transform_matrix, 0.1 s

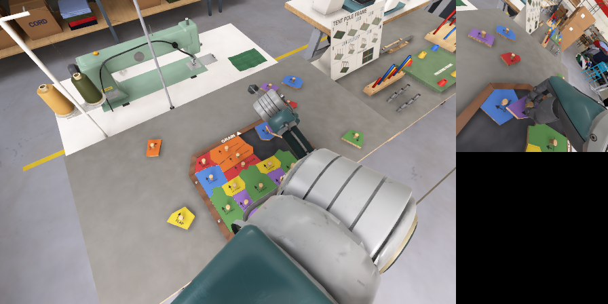R 300 -521 84, 2 -1 -100, -20 -98 0, 3, tips 14 36 124, 24 55 126, 6 53 125, -11 43 56, -22 42 51. Base. Head -44 59. Camera 99 -52 697, 37 -35 -86, -70 -72 0
matrix: 0.980 -0.200 0.016 0.300 -0.199 -0.980 -0.008 -0.521 0.018 0.004 -1.000 0.084; gripper: 0.003; thumb: 0.014 0.036 0.124; index: 0.024 0.055 0.126; middle: 0.006 0.053 0.125; ring: -0.011 0.043 0.056; little: -0.022 0.042 0.051
base: 0.000 0.000 0.000
head: -0.773 1.034

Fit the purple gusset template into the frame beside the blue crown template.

matrix: 0.901 -0.433 0.004 0.281 -0.433 -0.901 0.001 -0.552 0.003 -0.003 -1.000 0.071; gripper: 0.000; thumb: 0.016 0.046 0.121; index: 0.022 0.047 0.123; middle: 0.006 0.051 0.124; ring: -0.010 0.043 0.056; little: -0.021 0.042 0.051
